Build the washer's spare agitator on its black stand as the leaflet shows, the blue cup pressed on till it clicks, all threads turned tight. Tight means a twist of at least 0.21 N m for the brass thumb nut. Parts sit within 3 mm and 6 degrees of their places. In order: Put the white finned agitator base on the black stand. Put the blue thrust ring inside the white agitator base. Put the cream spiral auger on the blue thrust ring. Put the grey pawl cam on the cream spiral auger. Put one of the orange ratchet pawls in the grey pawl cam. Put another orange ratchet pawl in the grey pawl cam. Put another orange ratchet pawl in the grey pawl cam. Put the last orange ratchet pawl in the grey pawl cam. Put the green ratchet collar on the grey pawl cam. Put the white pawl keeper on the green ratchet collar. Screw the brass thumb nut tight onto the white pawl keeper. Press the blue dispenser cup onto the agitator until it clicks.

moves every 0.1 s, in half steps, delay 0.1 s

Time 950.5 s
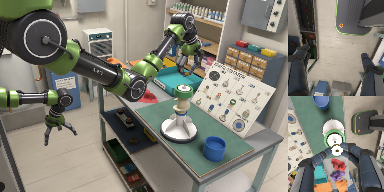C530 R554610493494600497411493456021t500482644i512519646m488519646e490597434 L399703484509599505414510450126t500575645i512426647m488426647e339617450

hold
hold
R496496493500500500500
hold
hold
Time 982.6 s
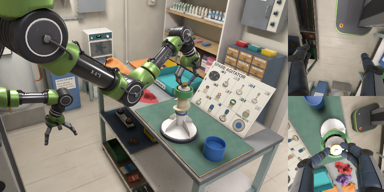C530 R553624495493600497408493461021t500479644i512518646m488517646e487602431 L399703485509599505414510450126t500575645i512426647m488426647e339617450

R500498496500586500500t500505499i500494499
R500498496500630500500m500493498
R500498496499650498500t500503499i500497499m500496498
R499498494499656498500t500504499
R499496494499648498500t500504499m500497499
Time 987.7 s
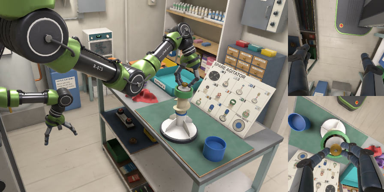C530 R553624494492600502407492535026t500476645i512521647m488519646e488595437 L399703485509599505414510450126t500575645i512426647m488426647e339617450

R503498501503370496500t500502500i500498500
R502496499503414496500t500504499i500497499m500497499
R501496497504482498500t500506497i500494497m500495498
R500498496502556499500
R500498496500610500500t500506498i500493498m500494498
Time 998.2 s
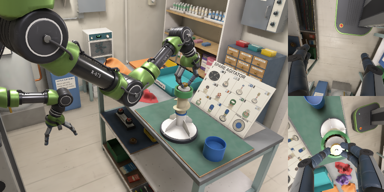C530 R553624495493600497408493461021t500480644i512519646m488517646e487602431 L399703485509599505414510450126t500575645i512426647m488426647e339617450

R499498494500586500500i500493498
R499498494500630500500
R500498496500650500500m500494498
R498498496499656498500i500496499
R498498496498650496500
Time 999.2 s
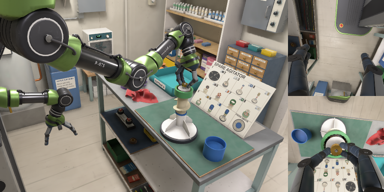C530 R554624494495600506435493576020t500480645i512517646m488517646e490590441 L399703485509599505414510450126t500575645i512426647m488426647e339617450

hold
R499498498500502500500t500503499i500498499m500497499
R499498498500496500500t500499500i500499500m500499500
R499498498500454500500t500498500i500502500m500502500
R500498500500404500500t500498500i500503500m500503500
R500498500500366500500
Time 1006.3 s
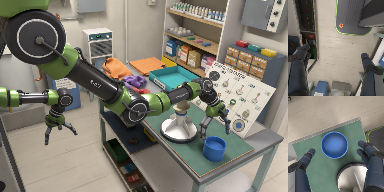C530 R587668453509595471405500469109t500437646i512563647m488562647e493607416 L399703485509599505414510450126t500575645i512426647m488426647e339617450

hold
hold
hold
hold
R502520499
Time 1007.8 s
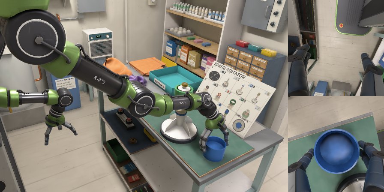C530 R589682453511595471405501467109t500437646i512563647m488562647e497602418 L399703485509599505414510450126t500575645i512426647m488426647e339617450

Ri500488500
Rt500511500i500488500m500489500
Rt500499500i500500501m500501500
Rt500513501i500490501m500491501
Rt500529498i500478500m500479500
Rt500541493i500468497m500469497
hold
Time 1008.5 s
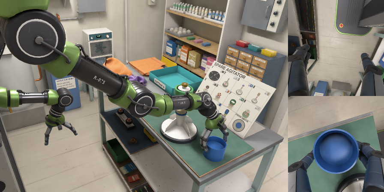C530 R589682453511595471405501467087t500448646i512552647m488552647e497602418 L399703485509599505414510450126t500575645i512426647m488426647e339617450

Rt500540492i500465495m500466496
hold
hold
R496470502
R491440505503500496500
R482406514505500493500
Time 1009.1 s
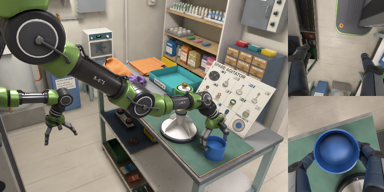C530 R589681453511595471405501468086t500449645i512552647m488552647e497603418 L399703485509599505414510450126t500575645i512426647m488426647e339617450

R470386520505500488500
R465374527507500487500
R461370529507500487500
R460368532507500487500
R460370532506500490500
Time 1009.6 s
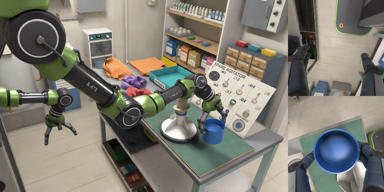C530 R583658458518595476406510468086t500449645i512552647m488552647e487612415 L399703485509599505414510450126t500575645i512426647m488426647e339617450

R460370532
R460370532503502496500
R461368534
R459370534501500502500
R455374539500500504500
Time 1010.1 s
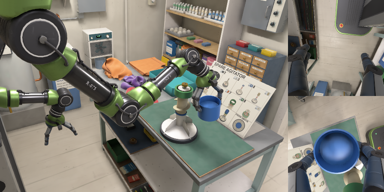C530 R575629465522595478406515468086t500449645i512552647m488552647e485611420 L399703485509599505414510450126t500575645i512426647m488426647e339617450

R450380546498500505500
R440392558496500509500
R431408571494500510500
R429434588493500513500
R430462601491500514500
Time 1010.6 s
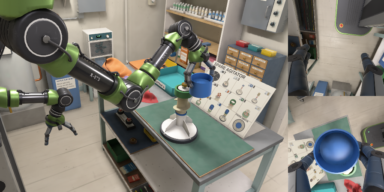C530 R563609478517596476406509468086t500449645i512552647m488552647e486602431 L399703485509599505414510450126t500575645i512426647m488426647e339617450

R439494599491500514500
R449520589492500511500
R464540561495500507500
R478550536
R489540514
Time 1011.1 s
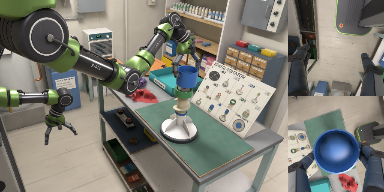C530 R554611494511595471405501468086t500449645i512552647m488552647e485595441 L399703485509599505414510450126t500575645i512426647m488426647e339617450

hold
hold
hold
hold
hold
R501502497
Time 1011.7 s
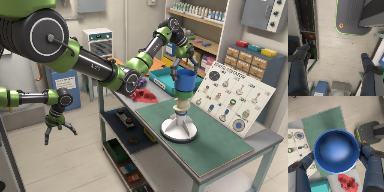C530 R553615495510595471405500467086t500449645i512552647m488552647e483596441 L399703485509599505414510450126t500575645i512426647m488426647e339617450

R501506497
R501512497
R501516497
R499520498
R499520498
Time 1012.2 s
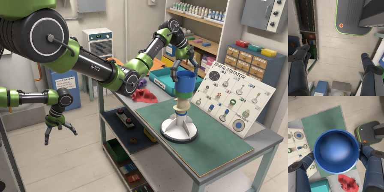C530 R553618495510595471405500467086t500449645i512552647m488552647e483596441 L399703485509599505414510450126t500575645i512426647m488426647e339617450

R498520496
R498520496
R498526496
R499532498
R501532497i500467497m500468497
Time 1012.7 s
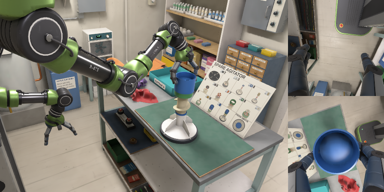C530 R553620495511595471405501467086t500449645i512552646m488552647e483597440 L399703485509599505414510450126t500575645i512426647m488426647e339617450

hold
hold
hold
R499514498
R498500496
R499492498
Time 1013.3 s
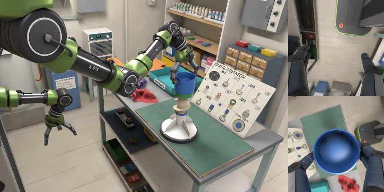C530 R553620495510595471405500467086t500449645i512552646m488552646e483596440 L399703485509599505414510450126t500575645i512426647m488426647e339617450

R499488498
R498486496
hold
R495490496
hold
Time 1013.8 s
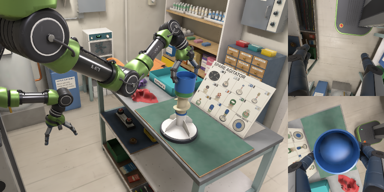C530 R553618495510595471405500467086t500449645i512553646m488552647e483596440 L399703485509599505414510450126t500575645i512426647m488426647e339617450

hold
hold
R499506498
R499512498t500530497i500474499m500475499
Rt500510500i500491500m500491500
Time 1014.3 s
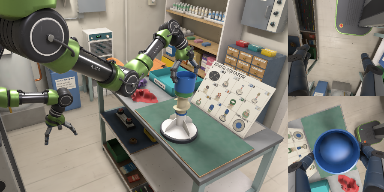C530 R553619495510595471405500468086t500449645i512553646m488552647e483597440 L399703485509599505414510450126t500575645i512426647m488426647e339617450

Rt500499500i500501500m500501500
Rt500498500i500502500m500502500
Rt500497500i500503500m500503500
Rt500497500i500504500m500504500
R498500496t500486500i500511500m500512500
Rt500488500i500508500m500509500
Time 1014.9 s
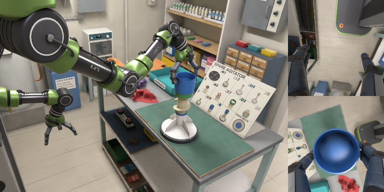C530 R553620495510595471405500468094t500445645i512556646m488556647e483597440 L399703485509599505414510450126t500575645i512426647m488426647e339617450

Rt500492500m500505500
hold
R499494498t500497500i500504500m500503500
R499468498t500496500m500504500
R499438498
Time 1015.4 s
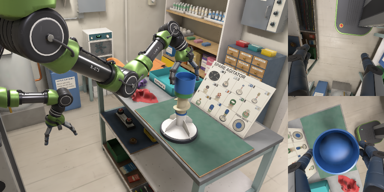C530 R553619495510595471405500467117t500432645i512567646m488567647e483597440 L399703485509599505414510450126t500575645i512426647m488426647e339617450

R498414496
R492406497
R466414504
R438428514
R413438520
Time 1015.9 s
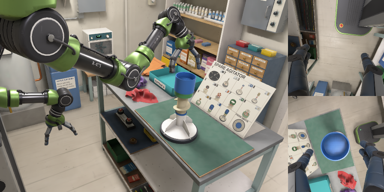C530 R549603496511595471405501467120t500431645i512568646m488568647e484592444 L399703485509599505414510450126t500575645i512426647m488426647e339617450

R404444523
R402448523
R407452521
R423460517
R443470511
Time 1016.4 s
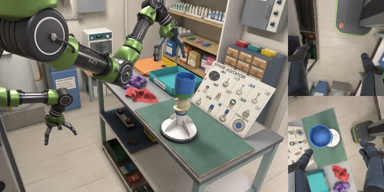C530 R532593501511595471405501467120t500431645i512568646m488568647e477591449 L399703485509599505414510450126t500575645i512426647m488426647e339617450

R464482505
hold
hold
hold
hold
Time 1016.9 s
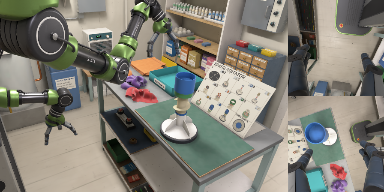C530 R526590502511595471405501467120t500431645i512568646m488568647e474590451 L399703485509599505414510450126t500575645i512426647m488426647e339617450

hold
hold
hold
hold
hold
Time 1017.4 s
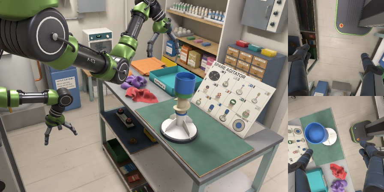C530 R526590502510595471405500467120t500431645i512568646m488568647e474590451 L399703485509599505414510450126t500575645i512426647m488426647e339617450

done
